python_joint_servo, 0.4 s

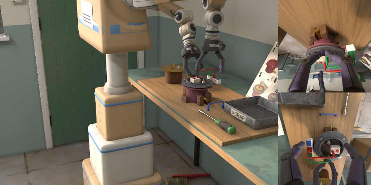R joints 97 15 -113 94 -70 7 -12, 380 -166 164, -4 -2 -100, -100 1 4, 111, tips 0 -64 146, 0 63 147. L joints 78 3 -107 72 -41 13 -33, 363 -63 122, -14 -55 -82, 97 -26 1, 0, tips 0 6 144, 0 -4 145. Torso joints 625. Base. Camera -451 -1400 591, 35 87 -34, 93 -37 -1
right.servo_j([1.692, 0.269, -1.974, 1.637, -1.215, 0.124, -0.204])
right.gripper.move(0.111)
right.move_thumb(0.000, -0.064, 0.146)
right.move_index(0.000, 0.063, 0.147)
left.servo_j([1.365, 0.052, -1.869, 1.262, -0.707, 0.235, -0.580])
left.gripper.move(0.000)
left.move_thumb(0.000, 0.006, 0.144)
left.move_index(0.000, -0.004, 0.145)
torso.move(0.625)
base.move(0.000, 0.000, 0.000)

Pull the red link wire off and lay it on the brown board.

right.servo_j([1.667, 0.112, -1.976, 1.446, -1.206, 0.194, -0.223])
left.servo_j([1.354, 0.041, -1.877, 1.246, -0.706, 0.235, -0.583])
left.move_thumb(0.000, -0.016, 0.132)
left.move_index(0.000, 0.030, 0.122)
torso.move(0.624)
